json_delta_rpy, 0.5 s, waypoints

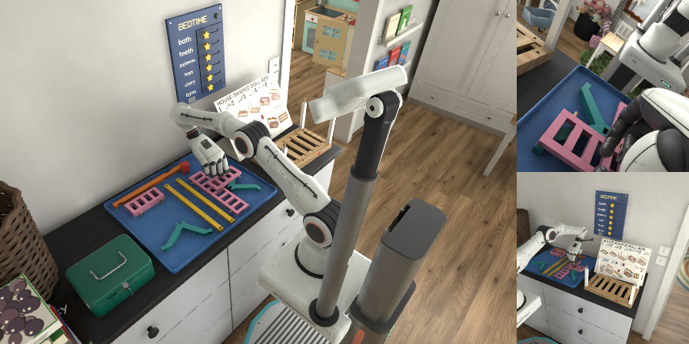R 645 -75 50, -5 -5 -100, -100 1 5, 3, tips 24 49 155, 26 85 157, 9 62 106, -14 57 94, -30 56 84. Base. Camera -237 675 1086, 49 -57 -67, -75 -66 2

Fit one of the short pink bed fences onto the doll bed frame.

{"arm": {"position": {"x": 1.0, "y": 2.4, "z": -29.8}, "rotation": {"roll": 0.0, "pitch": 0.1, "yaw": 0.0}, "thumb": {"thumb_x": 0.1, "thumb_y": -0.1, "thumb_z": 0.0}, "index": {"index_x": -0.1, "index_y": 0.2, "index_z": 0.1}, "middle": {"middle_x": -0.1, "middle_y": 0.0, "middle_z": 0.1}, "ring": {"ring_x": -0.1, "ring_y": 0.1, "ring_z": 0.7}, "little": {"little_x": 0.7, "little_y": 0.0, "little_z": 0.0}}, "base": {"forward": -0.2, "left": -0.2, "turn_left": 0.0}}
